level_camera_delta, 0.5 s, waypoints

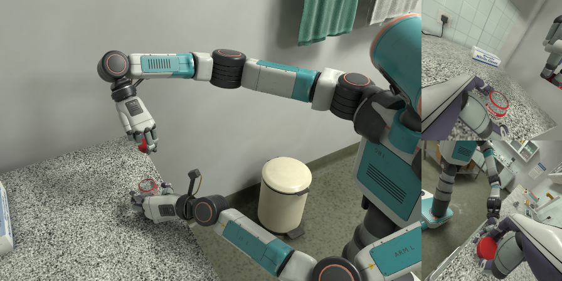R -176 662 751, 0 100 -1, 58 -1 -82, 41, tips 15 15 122, 24 71 123, 6 71 123, -8 29 65, -16 31 56. L -176 781 687, -40 41 82, 90 0 43, 74, tips 15 -3 122, 24 -92 122, 6 -93 123, -9 -32 78, -18 -32 70. Camera 1717, 0 65 76, 100 1 0

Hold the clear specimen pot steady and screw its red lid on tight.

R499509476500500500485t502515497i499492499m500494498r500500499l501500501 L500500499500500500487t500495500i500507501m500510500r500501499l500500501
